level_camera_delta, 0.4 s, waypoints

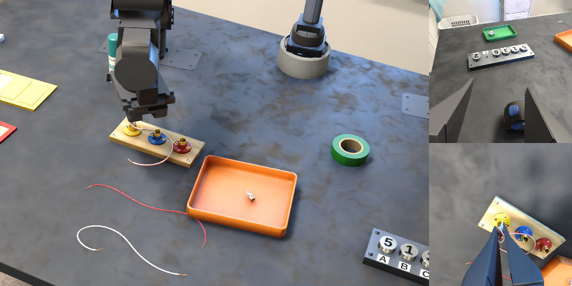R -95 657 820, -2 100 -1, 94 2 35, 10. L 470 600 686, -57 42 -71, -71 19 68, 75. Camera 705, 4 66 75, 100 -6 0

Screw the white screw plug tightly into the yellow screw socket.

R503500500499600500497 L500500500
